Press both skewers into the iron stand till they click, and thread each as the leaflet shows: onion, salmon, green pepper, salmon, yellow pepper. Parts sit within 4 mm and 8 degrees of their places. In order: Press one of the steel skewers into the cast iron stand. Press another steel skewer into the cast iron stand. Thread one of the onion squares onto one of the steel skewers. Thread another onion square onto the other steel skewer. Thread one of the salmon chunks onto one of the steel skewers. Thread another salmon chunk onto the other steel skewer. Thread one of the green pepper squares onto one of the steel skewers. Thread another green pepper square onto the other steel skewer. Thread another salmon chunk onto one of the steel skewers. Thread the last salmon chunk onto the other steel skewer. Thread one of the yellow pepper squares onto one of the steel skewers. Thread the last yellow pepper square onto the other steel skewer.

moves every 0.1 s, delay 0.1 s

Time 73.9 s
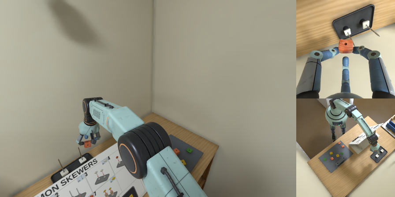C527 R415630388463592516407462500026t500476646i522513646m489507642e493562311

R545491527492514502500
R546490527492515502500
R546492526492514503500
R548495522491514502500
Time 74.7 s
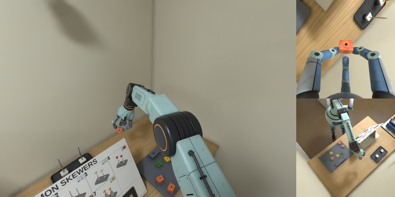C527 R457625407461592508421463549026t500476646i521513646m489507642e514560322

R545519485488514499500
R544521481489514499500
R545523479489514498500
R544523479488513498500
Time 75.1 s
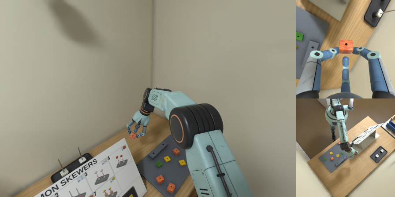C527 R477633401462592501435473571026t500476646i521514646m489507642e524553320

R544523479488513498500
R543522479488513497500i493489495
R543523479488514497500
R544524479488514497500
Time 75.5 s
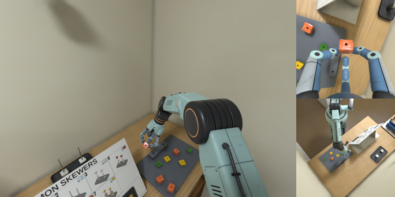C527 R497643392464593492451488586026t500476646i521513646m489507642e532549319

R544523479489513496500
R543522480489513496500
R544523479489514496500
R543524479489513495500
